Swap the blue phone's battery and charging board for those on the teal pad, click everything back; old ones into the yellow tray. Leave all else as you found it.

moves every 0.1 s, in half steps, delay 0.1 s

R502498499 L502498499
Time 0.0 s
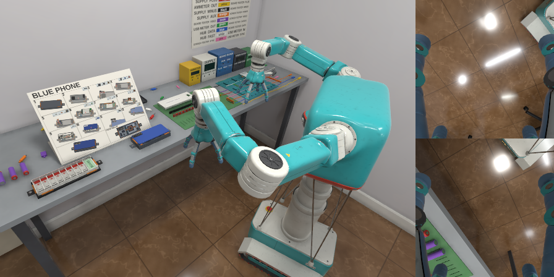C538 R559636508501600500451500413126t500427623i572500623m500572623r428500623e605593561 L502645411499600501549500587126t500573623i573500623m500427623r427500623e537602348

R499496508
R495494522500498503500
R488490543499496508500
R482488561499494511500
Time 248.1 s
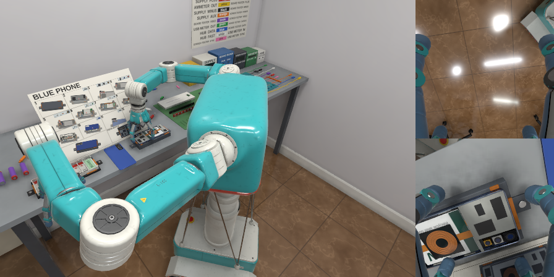C538 R433671468500600500408500540103t500442623i558500623m500558623r442500623e456624535 L408645355499600500518500598126t500573623i573500623m500427623r427500623e462602306

R482498474500536500500
R480498475500536500500
R480496475498534501500
R482496474498534501500
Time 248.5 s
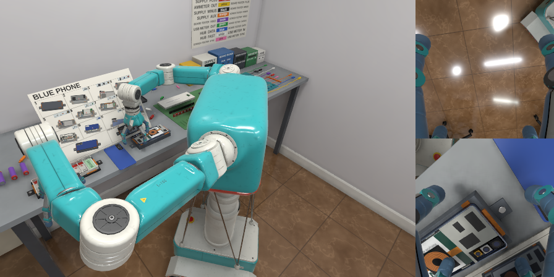C538 R428671461500600500424500565103t500442623i558500623m500558623r442500623e454625529 L408645355499600500518500598126t500573623i573500623m500427623r427500623e462602306

R482498474500536500500
R482498474500536500500
R482498474500536500500
R480498475501536502500
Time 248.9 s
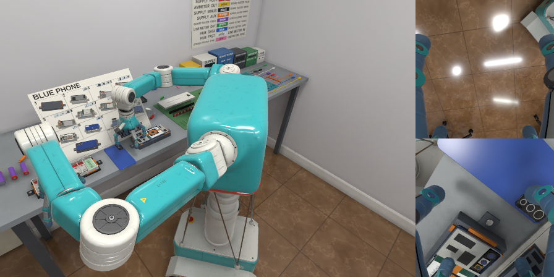C538 R423671456501600500444500583103t500442623i558500623m500558623r442500623e453625522 L408645355499600500518500598126t500573623i573500623m500427623r427500623e462602306

R480496475501534502500
R482496474498534501500
R482498474498536501500
R482498474500536500500e498490468
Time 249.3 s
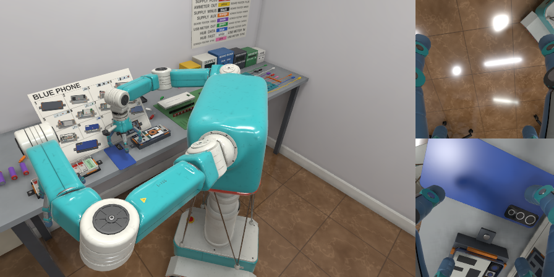C538 R419671451500600500465500594103t500442623i558500623m500558623r442500623e452624515 L408645355499600500518500598126t500573623i573500623m500427623r427500623e462602306

R482496474500534500500
R482498474500534500500
R482508478498530501500
R486514483500524503500
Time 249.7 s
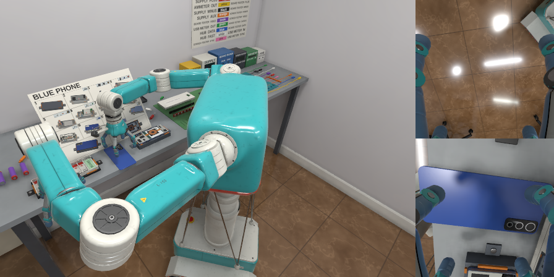C538 R414671445501600500494500600103t500442623i558500623m500558623r442500623e451623507 L408645355499600500518500598126t500573623i573500623m500427623r427500623e462602306

R494522489501514502500
R499524496500506500500
R502516499
hold
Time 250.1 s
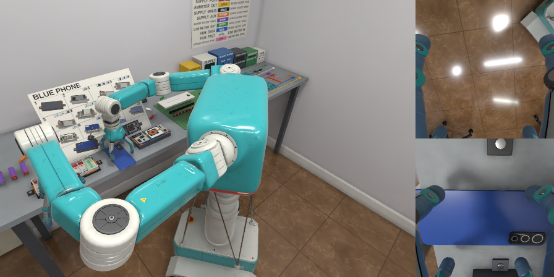C538 R413676443500600500503500600103t500442623i558500623m500558623r442500623e451625503 L408645354499600500518500598126t500573623i573500623m500427623r427500623e462602306

hold
hold
R500504503
R498512504
R498514504501502502500
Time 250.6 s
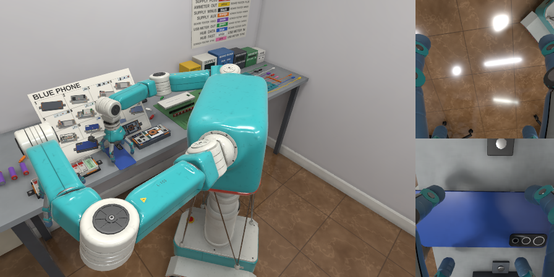C538 R413677443500600500503500600103t500442623i558500623m500558623r442500623e452626503 L408645355499600500518500598126t500573623i573500623m500427623r427500623e462602306

R501512502
R503510500
R501508502
R501506502
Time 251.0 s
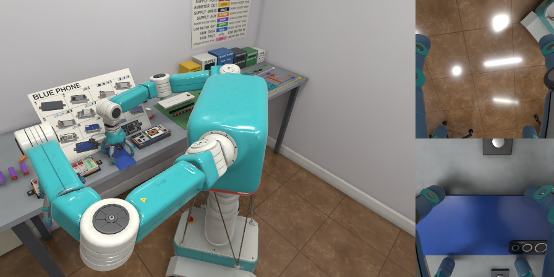C538 R412680443500600501504499600103t500442623i558500623m500558623r442500623e452628504 L408645355499600500518500598126t500573623i573500623m500427623r427500623e462602306

R503504500
R502502499
Rm500499500
Rr501500500
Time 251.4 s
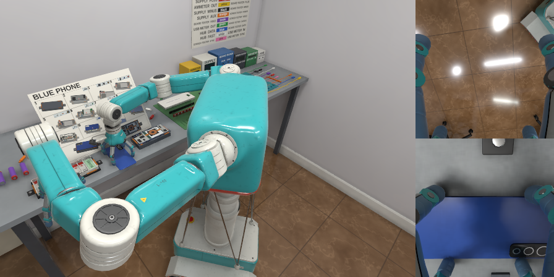C538 R412681443500600501504499600103t500442623i558500623m500559623r441500623e452628504 L408645355499600500518500598126t500573623i573500623m500427623r427500623e462602306

Rt500504500i496500500m500496500r504500500
Rt500511500i489500500m500488500r512500500
Rt500504500i497500500m500497500r503500500
Rt500506501i491500501m500490501r511500501
Rt500510500i484500500m500483500r517500500
Rt500512500i481500500m500480500r520500500
hold
R501498502
R501494502
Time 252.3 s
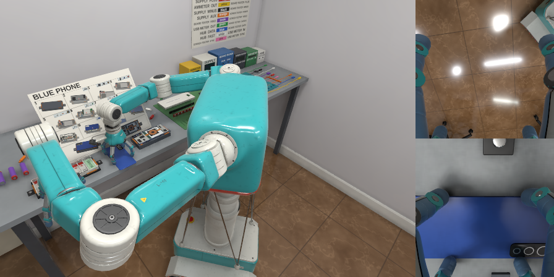C538 R412681443500600500504500600097t500446623i554500623m500556623r445500623e452628504 L408645355499600500518500598126t500573623i573500623m500427623r427500623e462602306

R500488500
R502482499
R502478499
R503476500
